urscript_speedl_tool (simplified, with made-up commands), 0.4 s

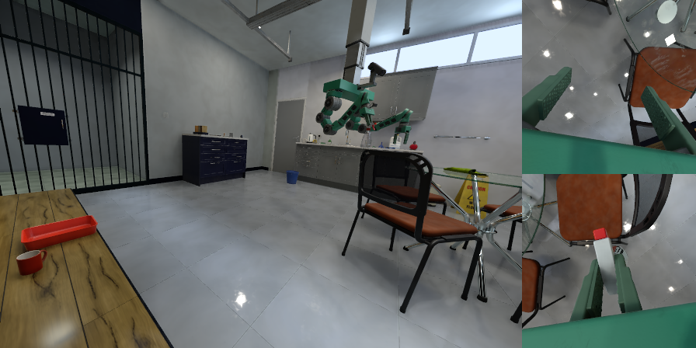R 825 -172 1375, 17 92 -36, -90 0 -43, 17. L 1231 -74 1573, -2 100 -2, 3 -2 -100, 104. Base. Camera 879, 1 19 98, 100 -7 0

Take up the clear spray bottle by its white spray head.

right: speedl(in_tool([0.000, 0.000, 0.000, 0.00, 0.00, 0.00]), a=5)
right: rq_move(226)
left: speedl(in_tool([0.000, 0.000, 0.000, 0.00, 0.00, 0.00]), a=5)
left: rq_move(0)
set_base([-0.022, 0.082, -0.628])
